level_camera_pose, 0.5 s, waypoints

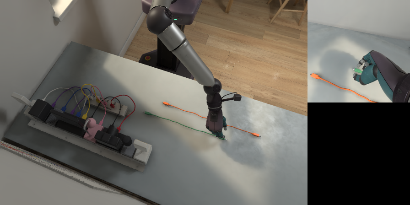R 316 968 299, 50 84 -19, -35 0 -94, 12, tips 15 28 124, 15 66 125, 6 44 74, -10 40 65, -21 39 60. Base. Camera 1797, -1 90 43, 100 1 0
R579742325550584481465500406012t500500500i500500500m500500500r500500500l500500500 B500500500

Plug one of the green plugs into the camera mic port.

R578750321550584481465500406012l500499500
